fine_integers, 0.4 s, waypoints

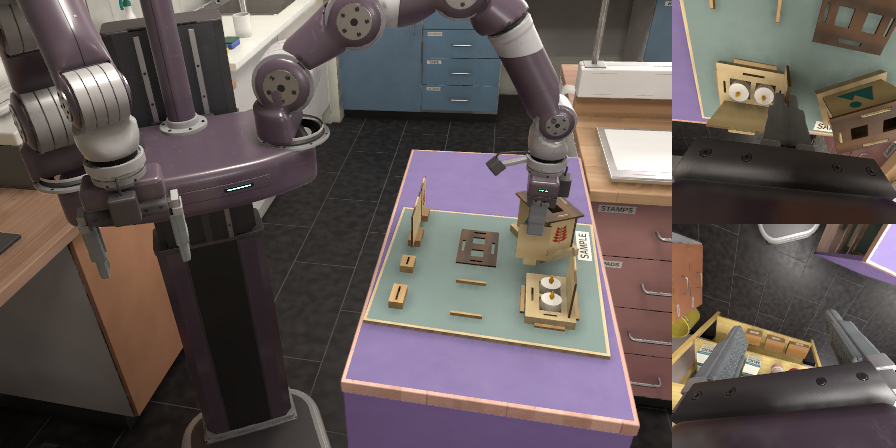R 341 -77 333, 0 0 -100, 0 100 0, 94. L 231 602 146, -1 -1 -100, -84 54 1, 3. Base. Camera 1014 25 773, -81 20 -55, 28 96 -7
34114,-7664,33317,1,-31405,9,9400,23092,60155,14642,14985,-27419,6,301,0,0,0

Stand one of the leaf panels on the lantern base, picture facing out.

34141,-7607,33307,-1,-31407,10,9400,25031,63195,12465,15067,-27456,-50,3,-4,-1,-1
